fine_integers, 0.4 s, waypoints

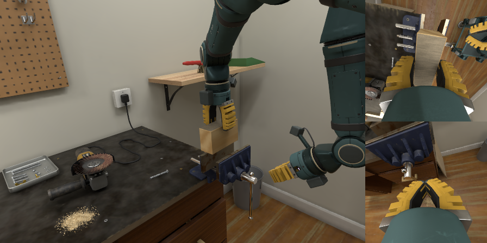R 501 -68 863, 78 11 -61, 3 -99 -14, 0. L 651 -2 1001, 0 -2 -100, -100 -2 0, 42. Camera 242 464 1225, 73 -60 -32, -65 -75 -9
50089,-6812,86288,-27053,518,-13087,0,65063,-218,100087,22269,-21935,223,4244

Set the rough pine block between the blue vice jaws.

50174,-6759,84231,-27211,-16,-15556,0,64241,-1955,99729,22111,-22082,221,3290
